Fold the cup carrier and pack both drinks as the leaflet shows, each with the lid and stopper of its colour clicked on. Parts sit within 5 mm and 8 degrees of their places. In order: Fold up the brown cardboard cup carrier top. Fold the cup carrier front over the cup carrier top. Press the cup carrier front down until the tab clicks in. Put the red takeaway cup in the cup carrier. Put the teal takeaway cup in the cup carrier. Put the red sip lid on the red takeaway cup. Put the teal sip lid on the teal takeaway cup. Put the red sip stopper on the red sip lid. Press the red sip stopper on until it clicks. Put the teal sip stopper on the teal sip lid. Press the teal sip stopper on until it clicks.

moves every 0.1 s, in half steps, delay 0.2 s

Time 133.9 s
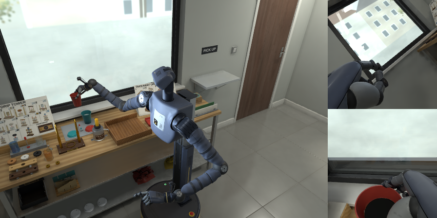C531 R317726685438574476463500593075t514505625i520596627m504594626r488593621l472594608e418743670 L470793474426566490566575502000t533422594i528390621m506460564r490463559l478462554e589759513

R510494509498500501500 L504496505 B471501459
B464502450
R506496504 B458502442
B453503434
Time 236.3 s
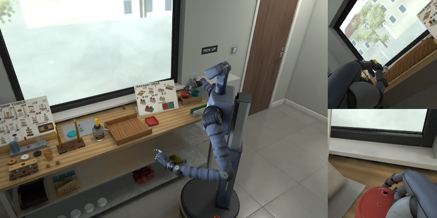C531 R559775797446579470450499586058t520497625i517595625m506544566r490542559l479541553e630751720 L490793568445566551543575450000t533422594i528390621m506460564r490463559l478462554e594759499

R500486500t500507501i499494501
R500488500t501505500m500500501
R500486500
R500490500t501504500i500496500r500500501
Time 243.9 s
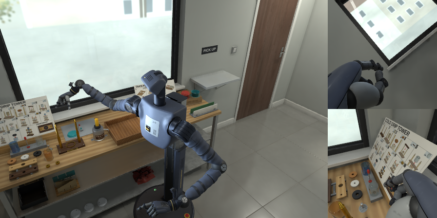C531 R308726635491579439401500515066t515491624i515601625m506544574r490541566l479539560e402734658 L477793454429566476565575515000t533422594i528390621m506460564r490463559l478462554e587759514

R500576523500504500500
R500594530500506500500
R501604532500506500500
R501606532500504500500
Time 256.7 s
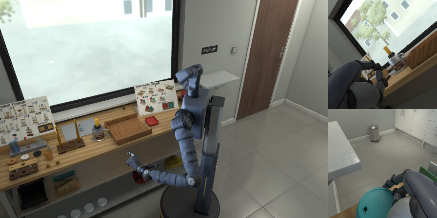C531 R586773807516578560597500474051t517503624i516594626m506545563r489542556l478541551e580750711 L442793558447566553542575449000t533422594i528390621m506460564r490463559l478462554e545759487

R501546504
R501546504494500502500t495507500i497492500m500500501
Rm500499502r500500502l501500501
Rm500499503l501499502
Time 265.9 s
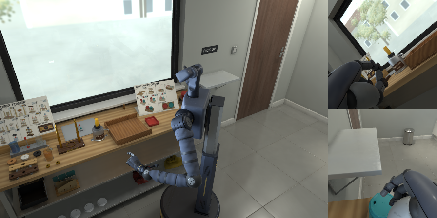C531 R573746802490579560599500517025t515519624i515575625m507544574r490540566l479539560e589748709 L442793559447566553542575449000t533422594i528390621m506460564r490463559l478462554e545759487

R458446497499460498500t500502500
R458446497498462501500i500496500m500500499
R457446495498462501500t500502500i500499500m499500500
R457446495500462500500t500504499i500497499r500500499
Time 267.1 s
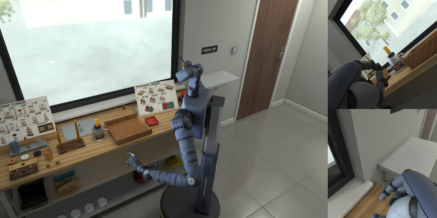C531 R550720799456581540566499575014t515526625i515567625m506544574r490541566l479539560e590738715 L442793558447566553542575449000t533422594i528390621m506460564r490463559l478462554e545759487

hold
B501500503
B506500511
B512500524
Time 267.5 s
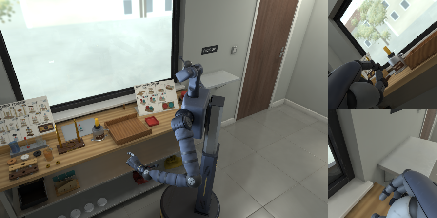C531 R550719799456580540566499575014t515526625i515567625m506544574r490541566l479539560e590738715 L442793559447566553542575449000t533422594i528390621m506460564r490463559l478462554e545759487

R492500501 B518501536
L495502498 B523501546
R493500498 B528501554
R497500499500500500500 B531502562
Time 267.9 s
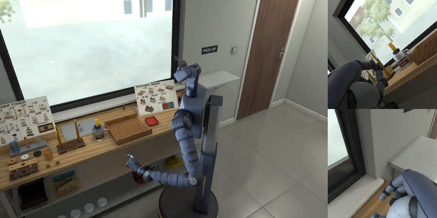C531 R531719799453580537561499579014t515526625i515567625m506544574r490541566l479539560e577738718 L440793552443566549545575452000t533422594i528390621m506460564r490463559l478462554e548759488

R497500499 B534502570
L499502498 B536502573
R497498497 L499502498 B538502575
B538503577
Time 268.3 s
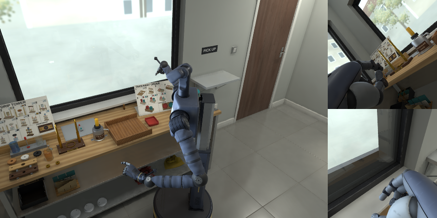C531 R478720793447580527545500589014t515526625i515567625m506544574r490541566l479539560e539738722 L437793532435566537554575461000t533422594i528390621m506460564r490463559l478462554e554759489

R499498498 B536503575
B534502568
B531502560
B527502554
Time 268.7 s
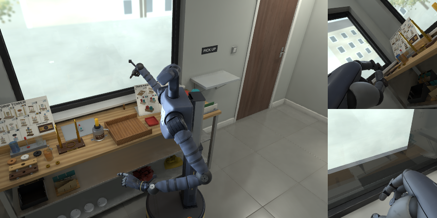C531 R417720771442581514523499597014t515526625i515567625m506544574r490541566l479539560e493737716 L437793508428566521561575475000t533422594i528390621m506460564r490463559l478462554e561759494

R504500500 B522501545
B516501533
R506498504 L501498502 B510501522
R506498504 B504501511
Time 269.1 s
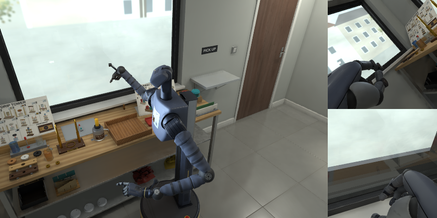C531 R377720747441581505507499600014t515526625i515567625m506544574r490541566l479539560e461737706 L440793491426566509565575485000t533422594i528390621m506460564r490463559l478462554e565759498

R506500504 L501498504
hold
hold
hold
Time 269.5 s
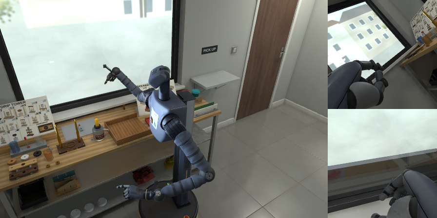C531 R369720741441580502503499600014t515526625i515567625m506544574r490541566l479539560e454738703 L441793487425566506565575488000t533422594i528390621m506460564r490463559l478462554e566759499

hold
hold
hold
hold
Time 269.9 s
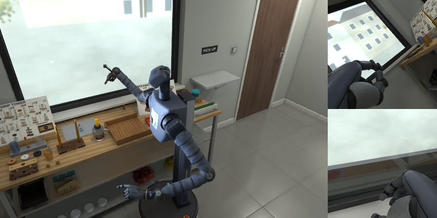C531 R369720741441580502503499600014t515526625i515567625m506544574r490541566l479539560e454738703 L441793487425566506565575488000t533422594i528390621m506460564r490463559l478462554e566759499

hold
R492510490500498500500 B500500500
R484522480500496500500
R470538466500494500500
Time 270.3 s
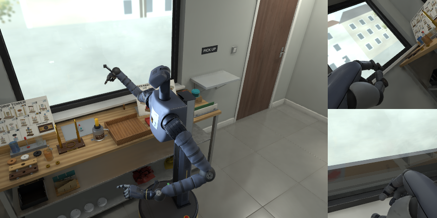C531 R369720741441580502502499600014t515526625i515567625m506544574r490541566l479539560e454738703 L442793487425566506565575488000t533422594i528390621m506460564r490463559l478462554e566759499

R459550453500492500500
R449562444500490500500
R445568439500488500500e498516490
R444572436500488500500e496514489
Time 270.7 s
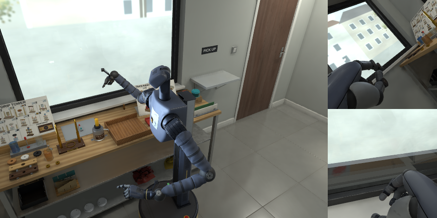C531 R363727734441580500498499600014t515526625i515567625m506544574r490541566l479539560e454741701 L442793487425566506565575488000t533422594i528390621m506460564r490463559l478462554e566759499

R444572436500488500500e489514487
R444570436498488501500e484512485
R445570438498488501500
R445570438500488500500
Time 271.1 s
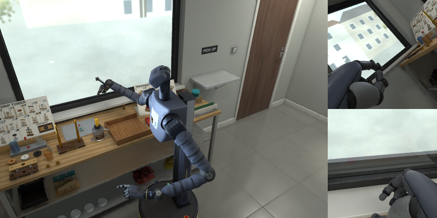C531 R351743720441581495489499599014t515526625i515567625m506544574r490541566l479539560e453744698 L442793487425566506565575488000t533422594i528390621m506460564r490463559l478462554e566759499

R444572436500488500500
R442570436500488500500
R442570436500488500500
R445570438498488501500e465518464
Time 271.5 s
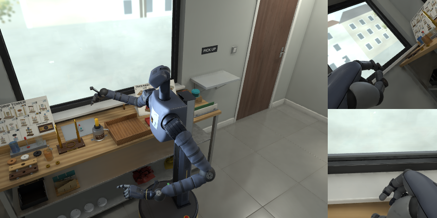C531 R338758706442581489481499598014t515526625i515567625m506544574r490541566l479539560e447747694 L442793487425566506565575488000t533422594i528390621m506460564r490463559l478462554e566759499

R445570438498488501500e464518460
R445568439500488500500
R448564442500488500500
R458552452500492500500
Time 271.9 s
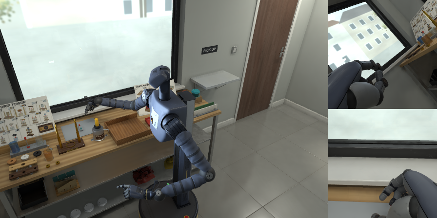C531 R326774692444581483472500596014t515526625i515567625m506544574r490541566l479539560e439751685 L442793487425566506565575488000t533422594i528390621m506460564r490463559l478462554e566759499

R470538464500494500500
R483520483
hold
R501500502
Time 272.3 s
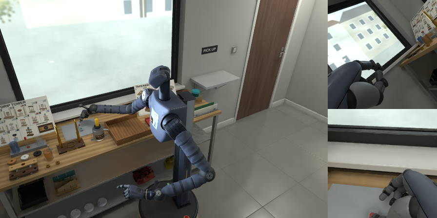C531 R316785681445581480465500594014t515526625i515567625m506544574r490541566l479539560e432754676 L442793487425566506565575488000t533422594i528390621m506460564r490463559l478462554e566759499

hold
R500502500
R497516499
R494530496
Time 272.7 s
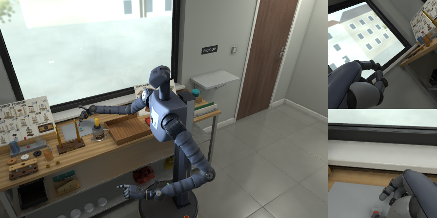C531 R316786680445581479465500594014t515526625i515567625m506544574r490541566l479539560e431754675 L442793487425566506565575488000t533422594i528390621m506460564r490463559l478462554e566759499

R492538495
R492536495
R495524498
R500510500
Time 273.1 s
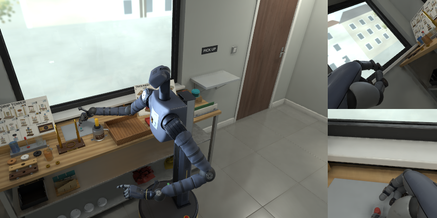C531 R314792680445581479465500594014t515526625i515567625m506544574r490541566l479539560e431756673 L442793487425566506565575488000t533422594i528390621m506460564r490463559l478462554e566759499

hold
hold
Rt500506499i500497500
Rt500507499i500496500
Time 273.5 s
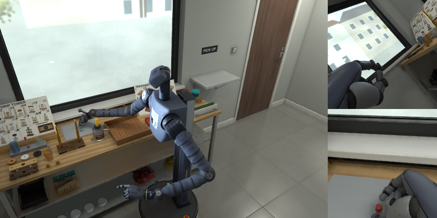C531 R314795679445581479465500594014t515526625i515567625m506544574r490541566l479539560e430756671 L442793487425566506565575488000t533422594i528390621m506460564r490463559l478462554e566759499

hold
Rt500504500i500496500
Rt500503500i500496500
Rt500503500i500496500
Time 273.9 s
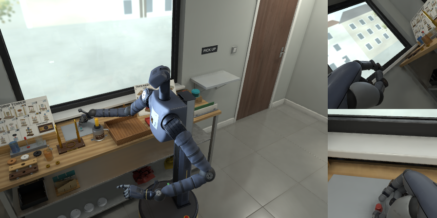C531 R314795679445581479465500594007t515532624i515564625m506543574r490541566l479539560e430756671 L442793487425566506565575488000t533422594i528390621m506460564r490463559l478462554e566759499

Rt500503500i500496500
Rt500503500i501496500
Rt500499500i501495500
Rt500503499i500497499
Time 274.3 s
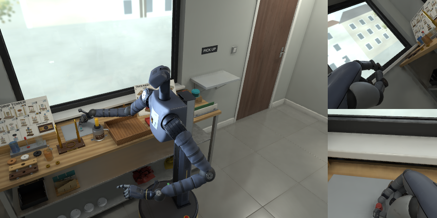C531 R314795679445581479465500594001t515535624i516560625m506543574r490541566l479539560e430756671 L442793487425566506565575488000t533422594i528390621m506460564r490463559l478462554e566759499

Rt501507498i501495498m501500497r500500497l500500498
Rl501500497
Rt501508498i501495499m500500497r500500497
Ri500494498m500500497r500500497l501501497
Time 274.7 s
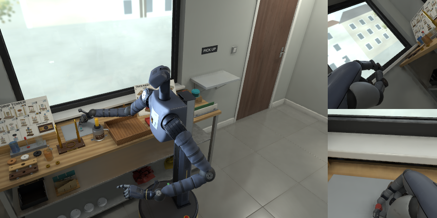C531 R314795679445581479465500594001t515535624i516558625m506544574r490541566l479539559e430756671 L442793487425566506565575488000t533422594i528390621m506460564r490463559l478462554e566759499

Rm500500497r500500497
Rm500500497r500500497l500500498
Rm500500497r500500497l500500498
hold
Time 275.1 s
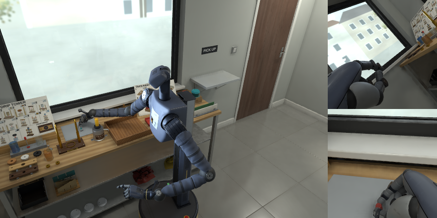C531 R314795679445581479465500594000t515537624i516559625m506544570r490541561l479540555e430756671 L442793487425566506565575488000t533422594i528390621m506460564r490463559l478462554e566759499

R500494500m500500497r500501498l500501499
R502484499
R509468496
R522454490500498500500e519494527
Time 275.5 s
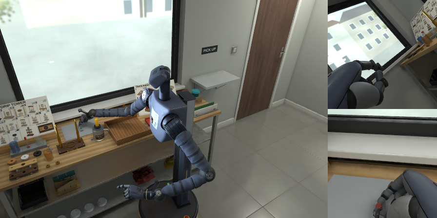C531 R314795679445581479465500594000t515537624i516559625m507544567r490541559l479540553e430756671 L442793487425566506565575488000t533422594i528390621m506460564r490463559l478462554e566759499

R538436481500496500500
R555426475500496500500
R564418472500494500500
R565416469500494500500
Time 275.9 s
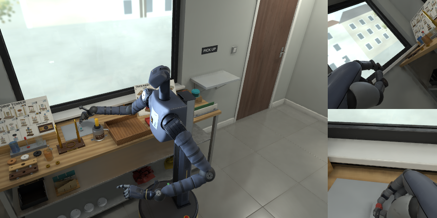C531 R319785677445581479464500593000t515537624i516559625m507544565r490541558l479540553e434755676 L442793487425566506565575488000t533422594i528390621m506460564r490463559l478462554e566759499

R566416471500494500500e529486536
R565418469e523484534
R562422470499496498500
R557430474499494498500
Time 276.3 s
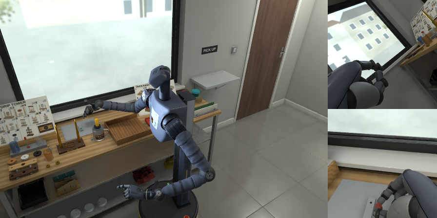C531 R333767671445581477461499592000t515537624i516559625m507544565r490541558l479540553e442754684 L442793487425566506565575488000t533422594i528390621m506460564r490463559l478462554e566759499

R540450483
R524470489
R509486495
hold
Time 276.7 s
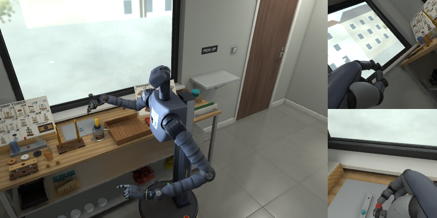C531 R345752665446581476458500591000t515537624i516559625m507544565r490541558l479540553e445752688 L442793487425566506565575488000t533422594i528390621m506460564r490463559l478462554e566759499

hold
hold
hold
B496500495
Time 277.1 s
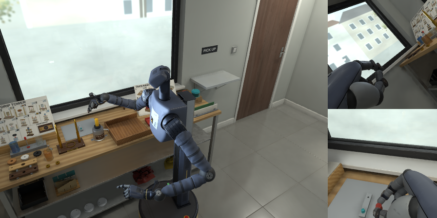C531 R346751665447581475458500591000t515537624i516559625m507544565r490541558l479540553e444751688 L442793487425566506565575488000t533422594i528390621m506460564r490463559l478462554e566759499

B488500485
B480500474
R509496507 L504496505 B472501464
B465501454
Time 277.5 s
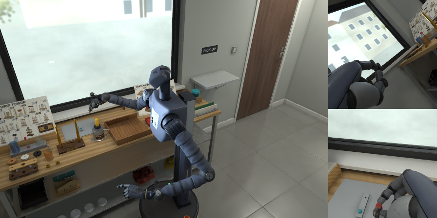C531 R349751668447581477460500591000t515537624i516559625m507544565r490541558l479540553e448751691 L441794489426566508565575487000t533422594i528390621m506460564r490463559l478462554e567759499

B458502446
B452503439
R503498501 B447503432
R505498502 L503498501 B444504429
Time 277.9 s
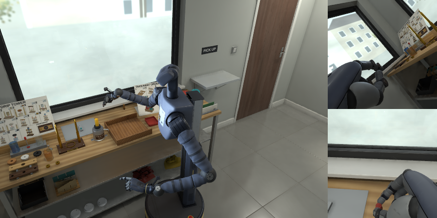C531 R376751695444581484472500596000t515537624i516559625m507544565r490541558l479540553e477751703 L443793505427566518563575478000t533422594i528390621m506460564r490463559l478462554e568759497

B441504424
B440504422
B439504422
B440504423
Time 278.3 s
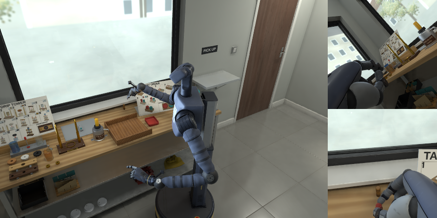C531 R426751730441581496494500600000t515537624i516559625m507544565r490541558l479540553e527751715 L450793530433566533556575465000t533422594i528390621m506460564r490463559l478462554e570759494

B442504425
B446504429
B450504435
B455503444
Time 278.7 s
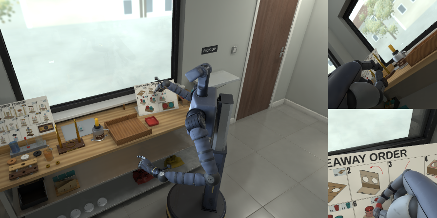C531 R488751753442581510517500598000t515537624i516559625m507544565r490541558l479540553e582751715 L464793553442566548546575453000t533422594i528390621m506460564r490463559l478462554e572759490

B461502453
R495500498 B469502461
L497502499 B476502469
L496502500 B484501480
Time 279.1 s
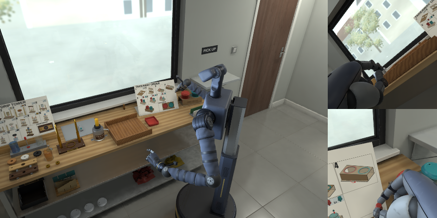C531 R537751761445581520535500594000t515537624i516559625m507544565r490541558l479540553e622751707 L477793568452566557537575445000t533422594i528390621m506460564r490463559l478462554e573759487

R494502500 B492501492
L497502497
hold
hold
